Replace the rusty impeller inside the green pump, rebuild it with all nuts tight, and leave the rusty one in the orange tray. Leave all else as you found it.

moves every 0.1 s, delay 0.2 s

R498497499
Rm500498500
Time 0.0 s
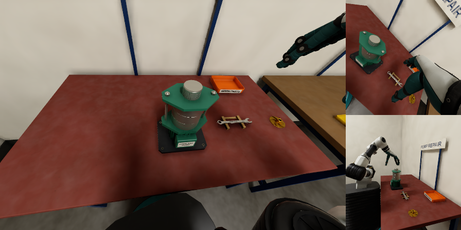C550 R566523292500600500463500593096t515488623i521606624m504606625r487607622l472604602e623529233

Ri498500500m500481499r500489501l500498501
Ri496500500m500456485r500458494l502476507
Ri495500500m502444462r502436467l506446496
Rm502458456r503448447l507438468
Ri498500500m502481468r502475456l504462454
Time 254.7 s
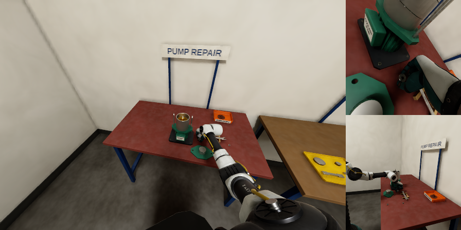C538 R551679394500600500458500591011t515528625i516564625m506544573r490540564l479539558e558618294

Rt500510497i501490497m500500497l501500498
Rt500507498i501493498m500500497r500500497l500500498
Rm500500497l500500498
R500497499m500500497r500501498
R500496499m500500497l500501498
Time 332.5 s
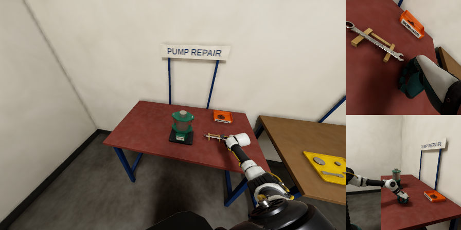C538 R606684382500600500534500594001t518535606i518558608m507543568r491540560l479539555e581615282

R499499499
R499498499
R499495499i506475480m500501498r499501499l500501499
R499492499
R498484500
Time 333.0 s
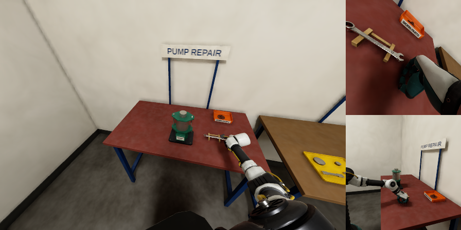C538 R606684381500600499534501594001t518535607i518558608m507543564r490541557l479540552e581615282

R497474500m500501499r500501499l500501499
R490464502
R478459505501499500500
R467456508500498500500
R461455509500497500500
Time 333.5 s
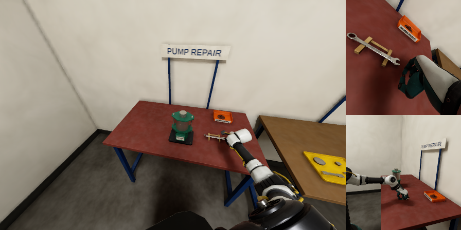C538 R602672382500600500533500594002t519535607i519558608m507545563r490542556l478542551e587612279

R459454510500496500500
R459455511500496501500
R459456511500496501500
R459456510499496500500
R458456510499496500500
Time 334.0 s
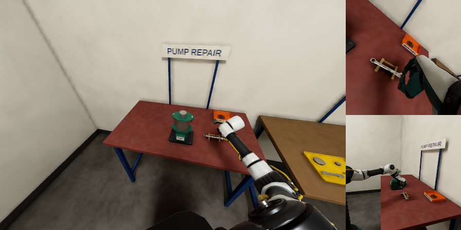C538 R584650387500600500528500596002t519535607i519558608m507545563r490542556l478542551e584611283

R458455510500496500500
R459455510500495500500
R459455509500495500500
R457457510500496500500
R454460511500496500500
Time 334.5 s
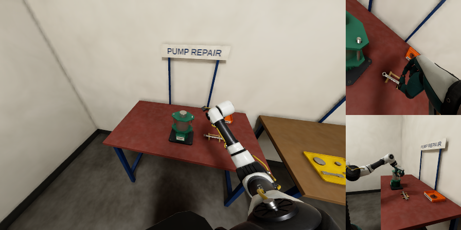C538 R564630392500600500521500598002t519535607i519558608m507545563r490542556l478542551e570612294

R452470511
R452483511500497500500
R455496510500497500500
R463505509
R472509506500499500500
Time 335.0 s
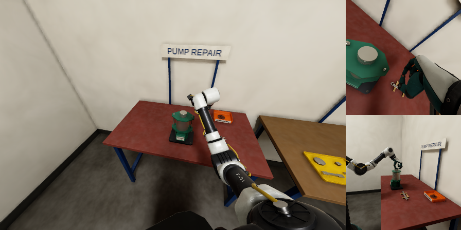C538 R542618398500600500515500599002t519535607i519558608m507545563r490542556l478542551e547610305

R480509503
R487505501
hold
hold
hold
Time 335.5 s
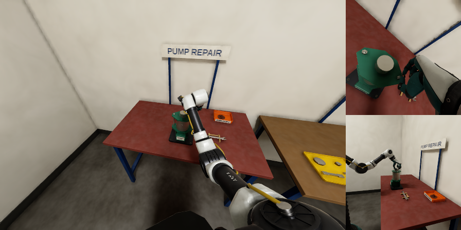C538 R533622400500600500514500599002t519535607i519558608m507545563r490542556l478542551e538610306

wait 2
R500502499
R501506500
R501508500
R500506499
hold
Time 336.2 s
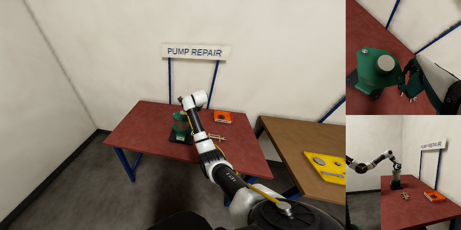C538 R534624401500600500514500599002t519535607i519558608m507545563r490542556l478542551e539611305

hold
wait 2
R500499499
R500501499
R500502498
R499502498
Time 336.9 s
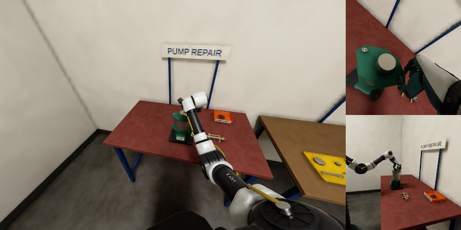C538 R534626401500600500514500599002t519535607i519558608m507545563r490542556l478542551e539611305

R499498499
hold
hold
Rt501526480i506475479r500501500
hold
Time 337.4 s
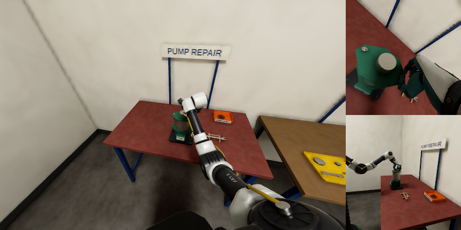C538 R533626401500600500514500599002t519534607i519558608m507545563r490542556l478542551e539612305

hold
hold
R500498498
R500499498
R500500498
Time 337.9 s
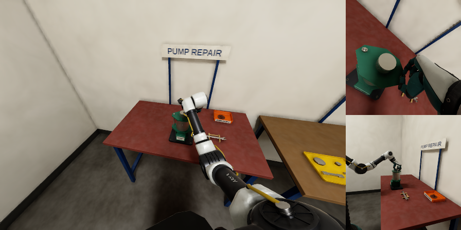C538 R534626401500600500514500599002t517535607i519558608m507545563r490543556l478542551e539612305

hold
R499500499
R499501498
hold
R499500498
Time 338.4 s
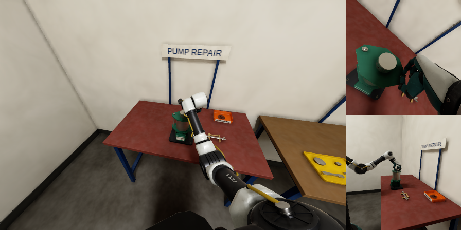C538 R534627401500600500514500599002t517535607i519558608m507545563r490543556l478542551e539612304

R500499498
R501499498
R501500498
hold
R501500499
hold
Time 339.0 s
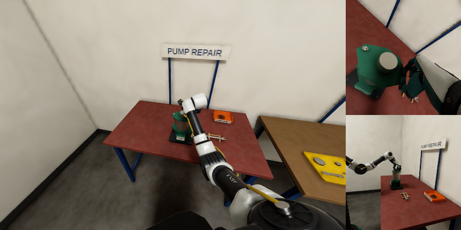C538 R534627401500600500514500599002t517535606i519558608m507545563r490543556l478542551e539612304

R500500499
hold
hold
R500498499
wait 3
Rt502518489i504481487
Rt501505498i501495498
Rt500498500i500501500
Rt500496500i500504500
Rt500494501i499508500m500500501r500500501l500500501
Rt501494501i499507499m500499505r500498504l501498503
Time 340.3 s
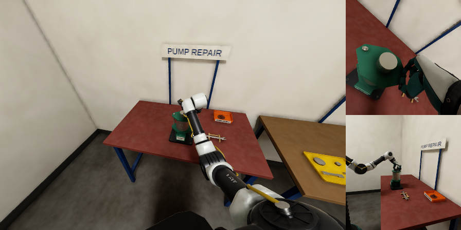C538 R533627401500600500514500599003t517534607i519558609m507545563r490543556l478542551e539612304

Rt501497499i499503499m500499506r500499503l501497504
Rt501500499m500500506r500498506l500499503
R497498496m500500506l500499502
R491499491t500501500m500500505r500500504l500500502
R489500488r500500502
